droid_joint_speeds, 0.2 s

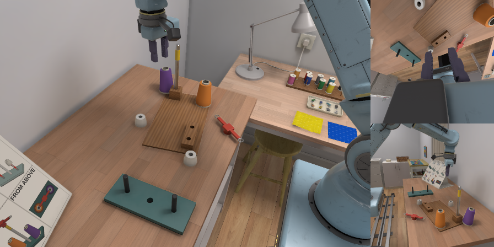R joints 29 39 28 80 -41 83 -7, 611 -120 245, -8 2 -100, -28 -96 0, 29. Torso joints 511. Camera 279 464 587, 28 -70 -65, -91 -41 6

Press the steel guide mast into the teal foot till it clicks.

[0.17, 0.19, -0.17, -0.52, -0.12, 0.46, -0.54, 0.59, 0.000]
